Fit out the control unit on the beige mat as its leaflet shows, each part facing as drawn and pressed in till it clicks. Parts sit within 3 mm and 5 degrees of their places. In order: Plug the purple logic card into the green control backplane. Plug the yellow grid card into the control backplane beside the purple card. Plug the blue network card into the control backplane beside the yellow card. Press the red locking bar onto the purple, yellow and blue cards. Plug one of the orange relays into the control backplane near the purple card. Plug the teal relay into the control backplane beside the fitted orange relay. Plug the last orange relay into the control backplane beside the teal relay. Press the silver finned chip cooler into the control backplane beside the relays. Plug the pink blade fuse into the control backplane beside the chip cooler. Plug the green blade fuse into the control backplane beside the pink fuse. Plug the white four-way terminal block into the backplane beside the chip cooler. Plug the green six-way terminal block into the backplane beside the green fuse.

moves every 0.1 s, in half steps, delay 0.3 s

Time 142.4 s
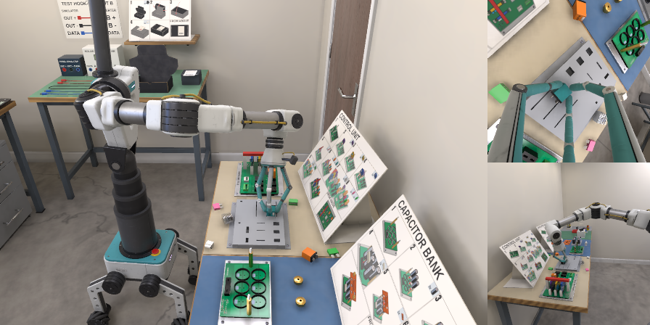C531 R521694492493588453405480477021t500478699i508504696m484510699e459602475

Rt500498500i501501500m499500500
Rt500498500i502501500m499501500
R497498503t500498500i503502500m498501500
Rt500493500i512507502m494503500
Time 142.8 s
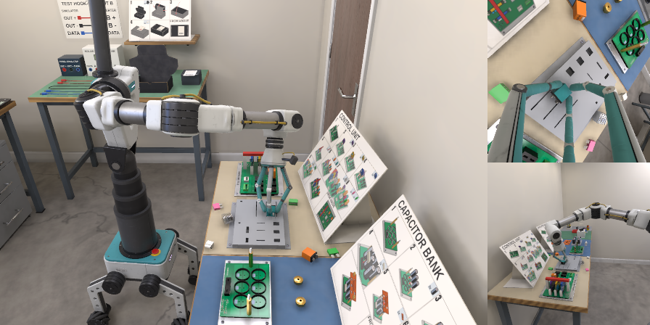C531 R521695492493588453405480477023t500476700i508504696m482511700e459602475

Rt500495500i514508502m494503500
Rt500498500i511506502
R498480501i506503501
R498458501
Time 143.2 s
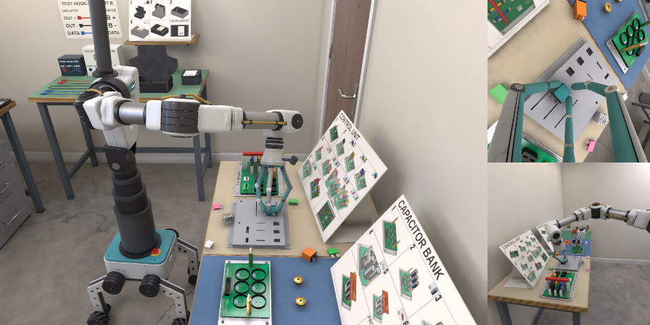C531 R521695492493588453405480477032t500472700i513508697m479513700e459602475

R498450501509508495500
R499458498522518490500t500501500m500499500
R497474493536528484500
R496484485543536480500
